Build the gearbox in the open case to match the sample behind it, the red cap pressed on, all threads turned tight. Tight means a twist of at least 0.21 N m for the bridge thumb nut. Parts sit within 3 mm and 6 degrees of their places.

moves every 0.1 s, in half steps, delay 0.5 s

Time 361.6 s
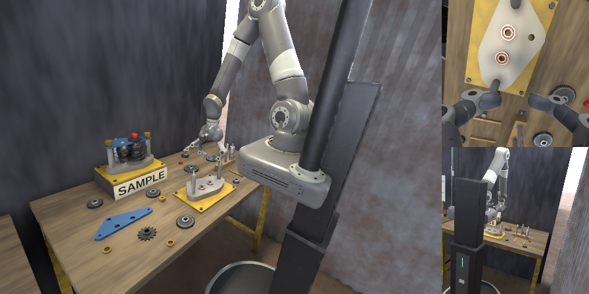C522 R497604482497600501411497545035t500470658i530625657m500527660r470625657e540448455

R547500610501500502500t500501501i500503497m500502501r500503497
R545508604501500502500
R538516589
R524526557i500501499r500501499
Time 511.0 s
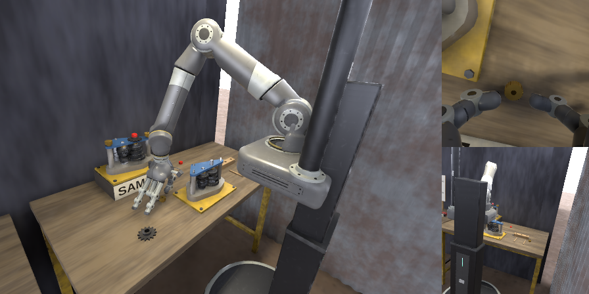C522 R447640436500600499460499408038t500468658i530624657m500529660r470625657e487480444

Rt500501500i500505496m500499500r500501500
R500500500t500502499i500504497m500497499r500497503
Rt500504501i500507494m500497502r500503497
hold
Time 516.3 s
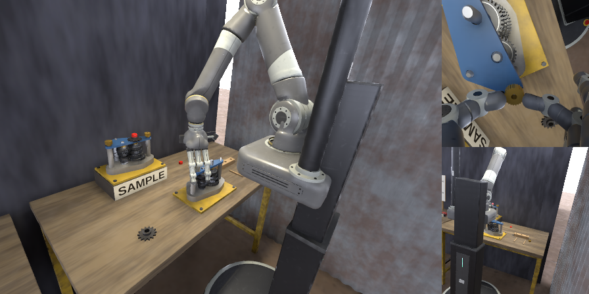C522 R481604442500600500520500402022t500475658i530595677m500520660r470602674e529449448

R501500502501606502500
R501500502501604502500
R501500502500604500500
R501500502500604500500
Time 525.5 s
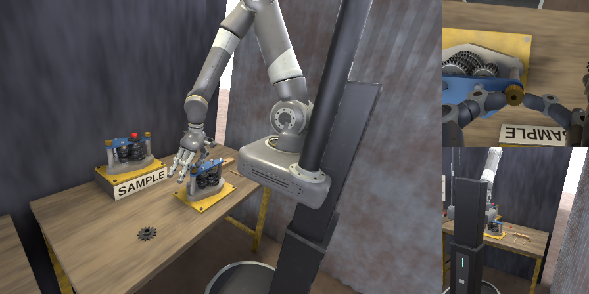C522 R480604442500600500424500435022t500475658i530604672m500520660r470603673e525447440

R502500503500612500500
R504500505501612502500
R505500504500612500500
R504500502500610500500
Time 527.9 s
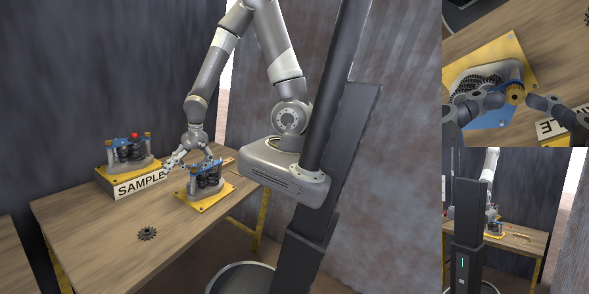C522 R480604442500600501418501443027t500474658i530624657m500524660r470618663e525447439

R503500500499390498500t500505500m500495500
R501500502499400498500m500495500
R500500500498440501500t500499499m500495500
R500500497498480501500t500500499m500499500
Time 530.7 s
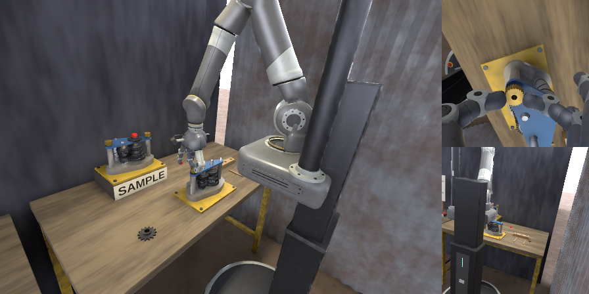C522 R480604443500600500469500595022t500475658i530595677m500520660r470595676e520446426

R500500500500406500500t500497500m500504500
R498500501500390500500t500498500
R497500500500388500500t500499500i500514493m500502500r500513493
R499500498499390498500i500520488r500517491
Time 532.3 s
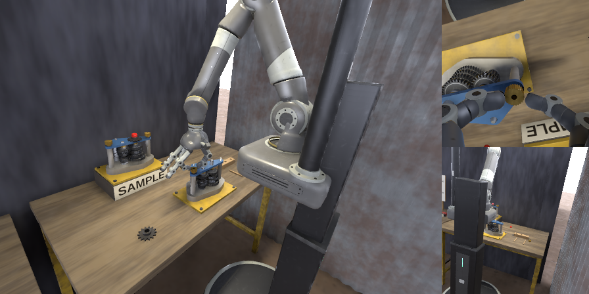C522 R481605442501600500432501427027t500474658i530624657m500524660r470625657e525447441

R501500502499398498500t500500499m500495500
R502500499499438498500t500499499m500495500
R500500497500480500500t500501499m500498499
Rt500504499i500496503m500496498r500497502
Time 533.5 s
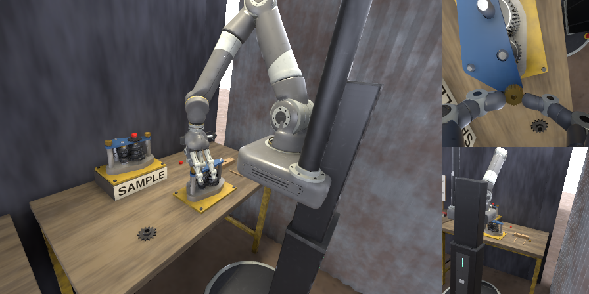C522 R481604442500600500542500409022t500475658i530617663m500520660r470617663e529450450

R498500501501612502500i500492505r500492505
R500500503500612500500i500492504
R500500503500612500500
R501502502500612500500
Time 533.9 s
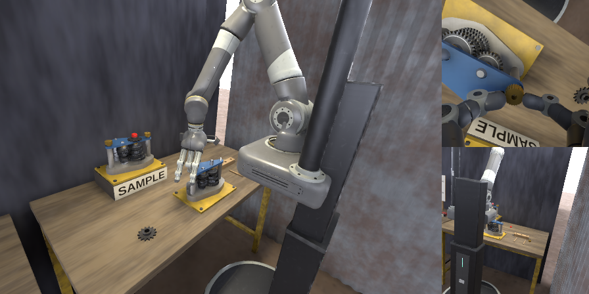C522 R480604442501600500459500409022t500475658i530607670m500520660r470607670e526448444

R501502502500610500500i500496501
R502500503500610500500
R502500503500612500500
R502502503502612499500
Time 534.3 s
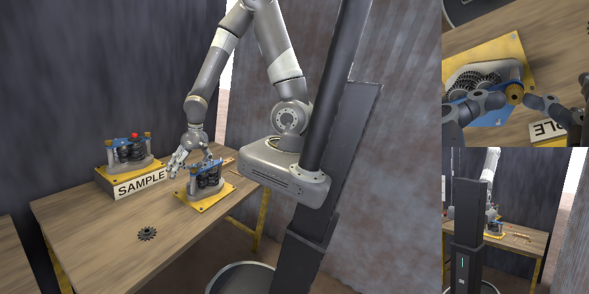C522 R480604442500600500404500473022t500475658i530598675m500520660r470600675e524447437

R504502502502612499500
R504500502501610502500
R504500502501610502500
R504502502500602500500t500504498m500493497
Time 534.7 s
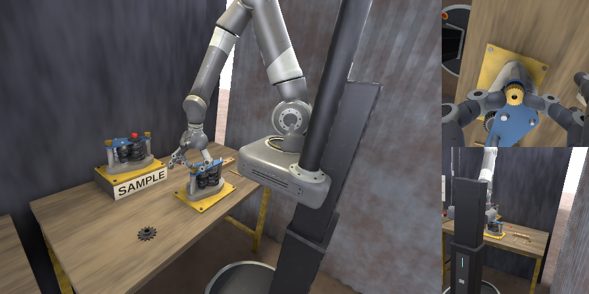C522 R480605442500600500418500557022t500476658i530594676m500520660r470599675e522447431

R503502500500558500500t500502499m500498499
R503500500502502499500t500499500m500501500
R503500500502446499500t500498500m500502500
R500502500500406500500t500497500m500504500
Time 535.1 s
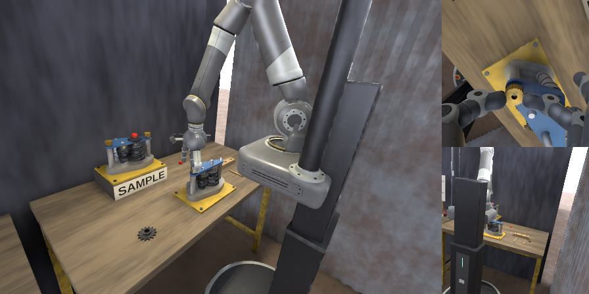C522 R480605443500600500490500600021t500476658i530594676m500520660r470599675e520447424

R498500501499390498500t500498500i500504498m500504500r500503498
R499500498499388498500i500514493r500513492
R499500498500390500500i500522488m500501500r500519487
R499500498500390500500i500521488r500519487
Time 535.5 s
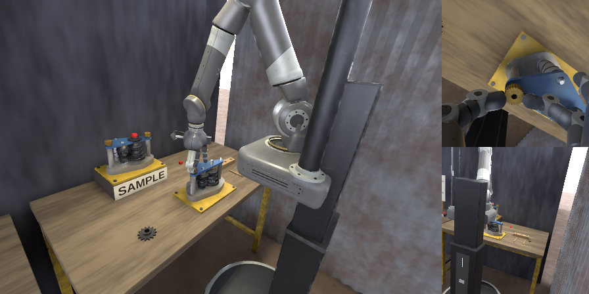C522 R481605443500600501498499600023t500475658i530594676m500521660r470599675e519447423

R500498500499390498500i500514490r500513490
R500500500499392498500t500501500i500510492r500508493
R499500498497392500500
R500500497498390501500i500508493r500505496
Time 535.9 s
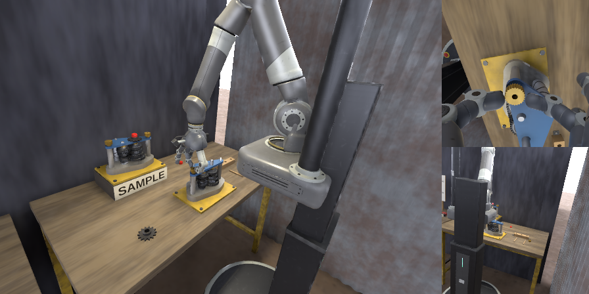C522 R480605442500600501423500563028t500473658i530606670m500524660r470609669e521447429

R502500499500390500500i500505496r500505496
R502500499500390500500i500504496
R502500499499392498500i500501499r500504497
R503500500499392498500i500501499
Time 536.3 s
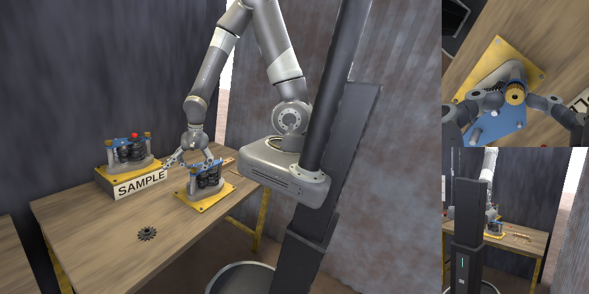C522 R480605442501600500401501483028t500473658i530619662m500524660r470619662e523447436

R501500502500390500500
R503500500500390500500t500504500m500495500
R502500499500392500500t500505500
R501500502500398500500m500495500
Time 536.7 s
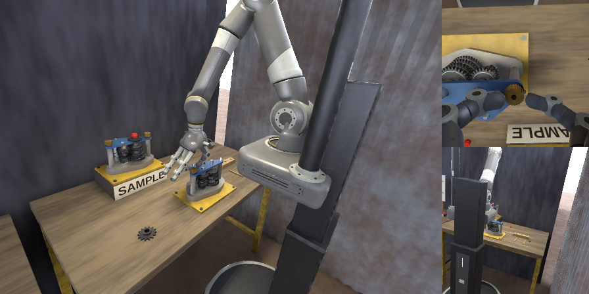C522 R481605442501600500449500414027t500474658i530624657m500524660r470624658e526448443

R502502499500438500500t500499499m500495500
R500502497500480500500t500500499m500498499
Rt500503498i500497502m500495498r500499501
Rt500506497i500493506m500494497r500495504
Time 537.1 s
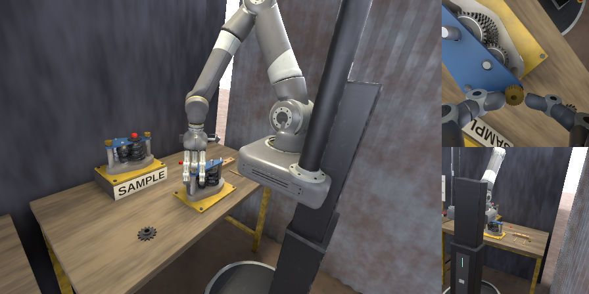C522 R481605442500600500532500405023t500475659i530625657m500521660r470624658e529449450

R500500500500510500500i500493506m500493496r500491507
R499500498500550500500t500507497i500492506m500492496r500491507
R499500498500592500500i500492506r500492506
R497500500500610500500i500492506r500492505
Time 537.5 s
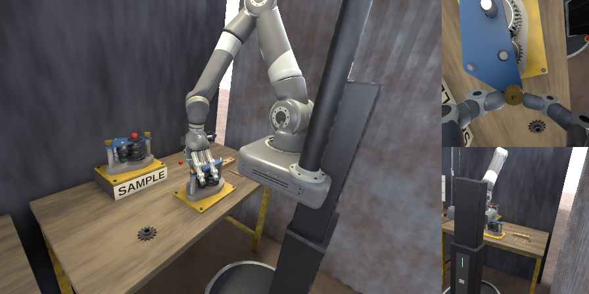C522 R481605442500600501558500418022t500474659i530624657m500519660r470624658e529450452

R497500500500614500500i500492505r500492505
R498500501500612500500i500492505r500492505
R498500501500612500500t500506497i500492505r500492505
R498500501500612500500i500492505r500492505
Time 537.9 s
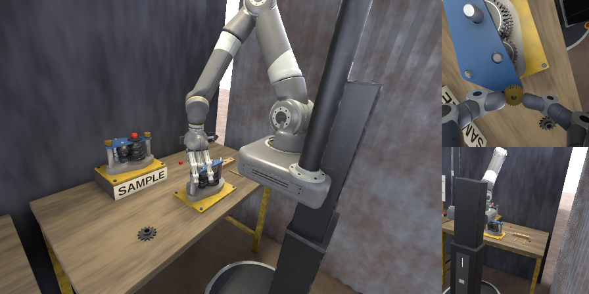C522 R481605442500600500523500403022t500475659i530615665m500519660r470614665e528449449

R500500503501610502500i500492504r500493504
R500500503501610502500
R500500503500612500500
R501500504500612500500i500496502
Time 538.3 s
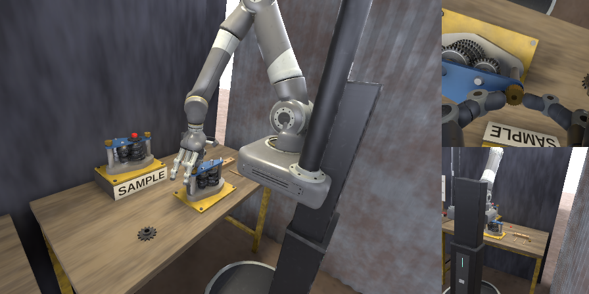C522 R480605442501600500440500420021t500475659i530606671m500520660r470605671e526448442

R502500503500610500500
R502500503500610500500
R502500503500612500500
R504500502502610499500
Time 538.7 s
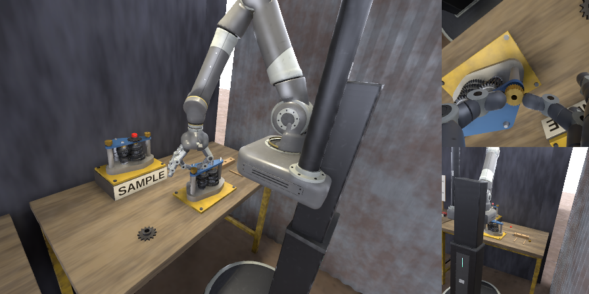C522 R480605442500600500400500495021t500475659i530598675m500520660r470598675e523447435

R504500502502610499500
R506500501500612500500
R506500501500602500500t500504498m500493497r500499500
R504500499500556500500t500502499m500498499
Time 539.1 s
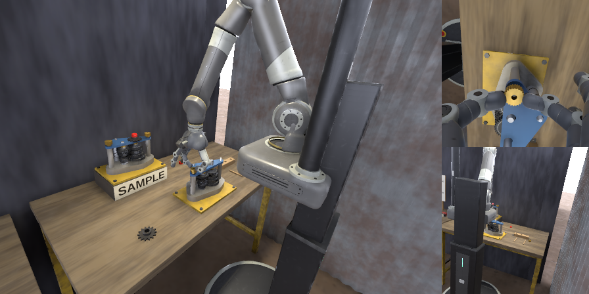C522 R480605442500600500432500573021t500475659i530595677m500520660r470598675e521447429

R503500500500502500500t500499500m500501500r500501500
R503500500500444500500t500498500m500502500r500501500
R502500499500402500500t500496500m500504500
R499500498500388500500t500494500i500506497m500507500r500504498
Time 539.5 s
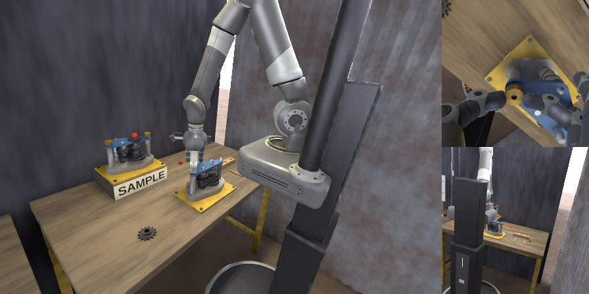C522 R480605443500600500510500600021t500475659i530594677m500520660r470598675e519447423

R497500500500386500500i500517491m500507500r500514492
R499500498500386500500i500519489r500519487
R500500500500388500500t500499500i500518489r500517488
R500500500499388498500i500513490r500510492
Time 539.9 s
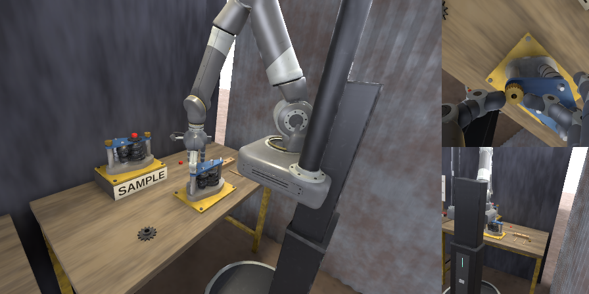C522 R481605443500600500476500597025t500474659i530594677m500521660r470599675e520447425

R499500498499386498500i500511491
R499500498500388500500r500506495
R502500499500388500500i500505496r500505496
R502500499500388500500r500505496
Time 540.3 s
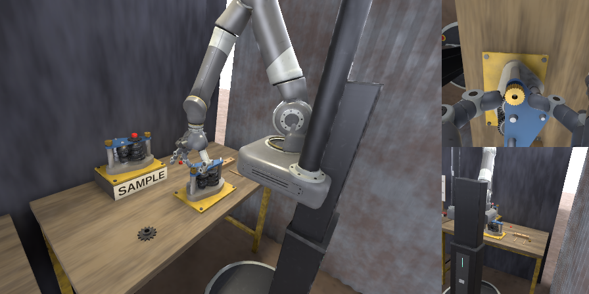C522 R480605442500600500410500543036t500469658i530613667m500528660r470613666e522447431

R502500499500388500500i500501499r500505496
R502502499499388498500r500504496
R502504499499388498500r500503497
R501504502500388500500i500503497
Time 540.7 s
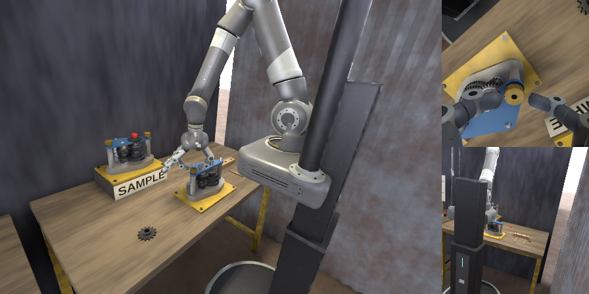C522 R480605442500600500410500457036t500469658i530623658m500528660r470618663e524447438

R503506500500388500500
R503506500500386500500
R503506500500386500500
R501506502500388500500
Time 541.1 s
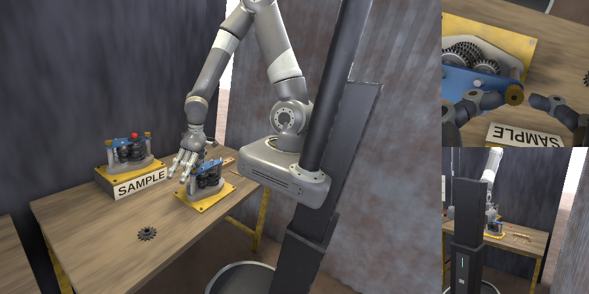C522 R481605442501600500476500403036t500469658i530621660m500528660r470623658e526449445

R500506500499396498500
R500504500500438500500
R500502500500482500500
R500498500500498500500
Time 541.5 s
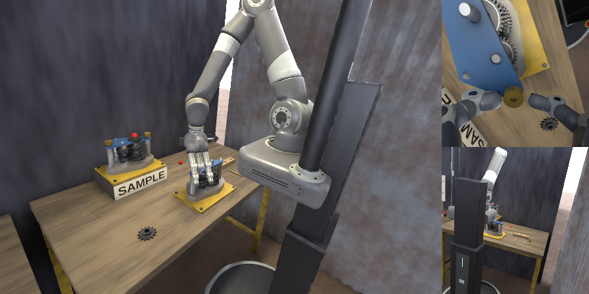C522 R481606442500600501560500420036t500469658i530622659m500528660r470624657e528451453

hold
hold
Rt500505500i500503497m500495500
hold
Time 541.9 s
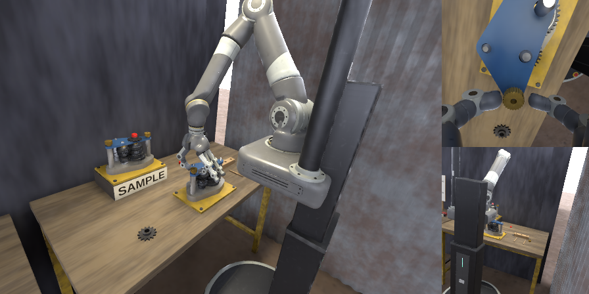C522 R481607442501600500591500460036t500469658i530622659m500528660r470624657e529453458

Rm500495500
Rt500499499i500503497m500495499
Rm500495500
Rm500498500
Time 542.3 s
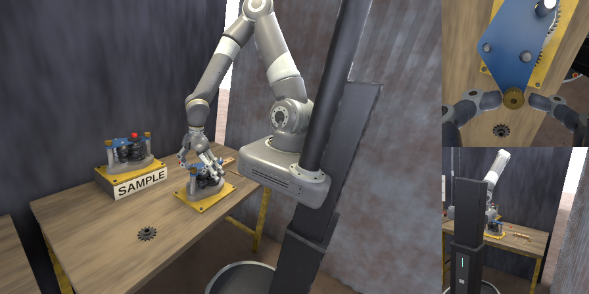C522 R481607442500600500591500460035t500470658i530622659m500528660r470624657e529453458

Rt500507497i500502498m500490495r500497503
Rt500515493i500498501m500480488r500493506
R500500500500508500500t500520490i500495504m500472482
R500500500500546500500i500493505r500492506
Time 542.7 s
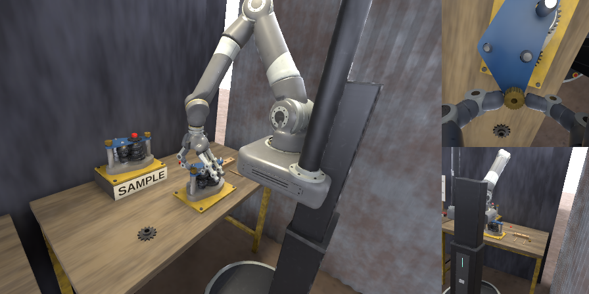C522 R481607442500600500591500459028t500471658i530621660m500522660r470624657e529453458

R499498498500588500500t500520490i500495504m500472483r500492506
R499498498500606500500t500519491i500497502r500492506
R500498500501610502500i500499500r500492505
R500498500501610502500i500499500r500492505
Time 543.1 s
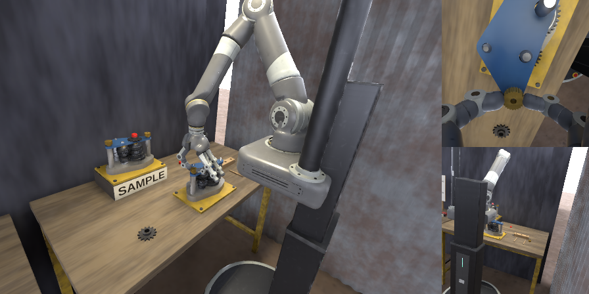C522 R481608442501600500590500457023t500473657i530616665m500520659r470619662e529453458

R500500500500610500500i500496502r500492505
R500500500500612500500i500493504r500492505
R500498500502610499500i500492504r500492504
R500498500502610499500
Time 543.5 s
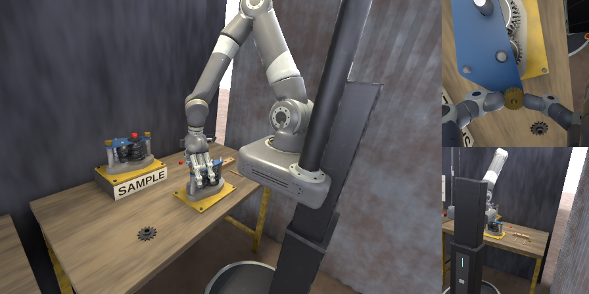C522 R481607442500600500536500407023t500474657i530609670m500520659r470610668e526451451

R501500502500610500500i500495502m500471482
R501500502501610502500i500495502r500496501
R501498502502612499500
R501498502502612499500
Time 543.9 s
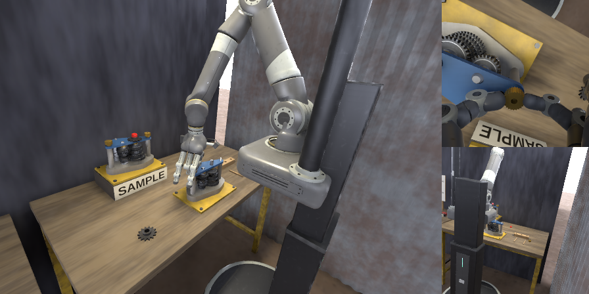C522 R480607442500600500452500412023t500474657i530603673m500520659r470601674e524449444

R501500502500610500500
R502500503500610500500
R502498503502606499500
R503498500502568499500
